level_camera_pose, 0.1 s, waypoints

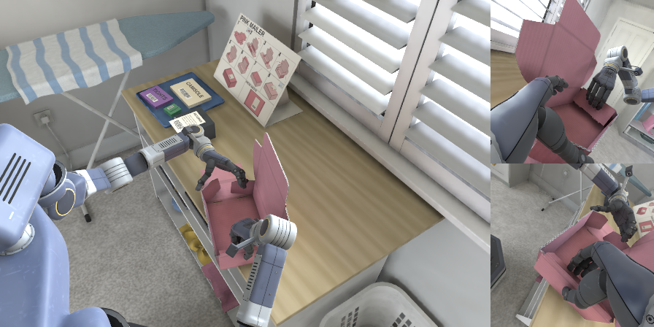R -17 951 580, -7 100 -5, -50 1 87, 29, tips 13 26 124, 21 69 125, 4 70 125, -12 71 121, -28 71 109. L -88 925 788, -3 30 -95, -94 30 13, 96, tips 15 25 116, 21 -118 116, 4 -119 118, -13 -119 114, -29 -121 88. Base. Camera 1773, -1 72 69, 100 1 0
R496738395493600495450501587029t500500500i500500500m500500500r500500500l500500500 L478731447497530405406530513096t500500500i500500500m500500500r500500500l500500500 B500500500

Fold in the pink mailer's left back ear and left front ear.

R496738395494600493450503587025t499503499i501499500 L477734446497530405406531513096t499501500l499500498
